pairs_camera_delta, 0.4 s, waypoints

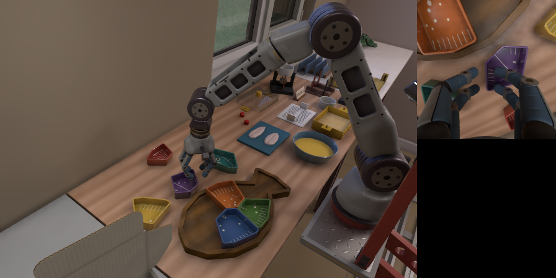R -39 104 1040, -8 81 58, -96 9 -27, 27, tips 18 -21 146, 18 22 146, -18 22 147, -18 -22 146. Base. Camera 752, 8 -81 -58

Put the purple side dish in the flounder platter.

position x=-2 y=+21 z=+16 grip=-12 thumb thumb_x=+0 thumb_y=+7 thumb_z=+0 index index_x=+0 index_y=-7 index_z=+0 middle middle_x=+0 middle_y=-8 middle_z=-1 ring ring_x=+0 ring_y=+7 ring_z=+0 | base forward=+0 left=+0 turn_left=+0.0
